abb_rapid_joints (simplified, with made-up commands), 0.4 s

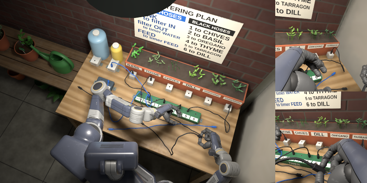R joints 58 43 -34 110 81 -95 22, 440 -196 1089, -8 69 -72, 97 22 10, 2, tips 18 34 106, 19 57 107, 6 45 63, -10 42 56, -22 42 51. L joints 29 75 -69 124 42 -76 114, 436 -54 1134, 12 -78 -62, -99 -16 0, 28, tips 15 -25 124, 24 -68 125, 6 -69 125, -10 -40 66, -22 -39 60. Torso joints 587. Base. Camera -10 -162 2372, 33 27 -91, 60 -80 -2
T_ROB_R: MoveAbsJ [58.3,42.5,-33.8,109.6,81.2,-95.2,22.0], v10, fine, tool0;
T_ROB_R: g_MoveTo 2.1;
T_ROB_R: Set_thumb [18.1,34.0,106.3];
T_ROB_R: Set_index [18.9,56.8,107.3];
T_ROB_R: Set_middle [6.3,45.3,62.6];
T_ROB_R: Set_ring [-10.1,42.4,56.0];
T_ROB_R: Set_little [-21.7,41.6,51.2];
T_ROB_L: MoveAbsJ [29.4,74.9,-69.2,124.1,41.7,-76.0,113.9], v10, fine, tool0;
T_ROB_L: g_MoveTo 28.3;
T_ROB_L: Set_thumb [15.4,-25.1,124.3];
T_ROB_L: Set_index [23.8,-68.1,125.0];
T_ROB_L: Set_middle [6.2,-68.7,125.0];
T_ROB_L: Set_ring [-10.1,-40.5,66.3];
T_ROB_L: Set_little [-21.5,-39.0,59.6];
Set_torso [586.9];
Set_base [0.0,0.0,0.0];

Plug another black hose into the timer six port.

T_ROB_R: MoveAbsJ [62.0,34.9,-35.7,102.1,82.3,-98.4,13.0], v200, fine, tool0;
T_ROB_R: g_MoveTo 0.0;
T_ROB_R: Set_thumb [19.5,41.8,102.5];
T_ROB_R: Set_index [19.8,51.6,104.2];
T_ROB_R: Set_middle [6.4,45.3,62.6];
T_ROB_R: Set_ring [-10.2,42.7,55.7];
T_ROB_R: Set_little [-21.1,40.8,51.7];
T_ROB_L: MoveAbsJ [10.8,71.1,-76.2,119.6,21.4,-81.0,131.9], v300, fine, tool0;
T_ROB_L: g_MoveTo 28.4;
T_ROB_L: Set_thumb [15.4,-25.1,124.4];
T_ROB_L: Set_index [23.8,-69.0,125.2];
T_ROB_L: Set_ring [-10.0,-41.0,66.2];
T_ROB_L: Set_little [-20.3,-39.0,59.7];
Set_torso [588.5];
Set_base [-0.1,0.0,0.0];
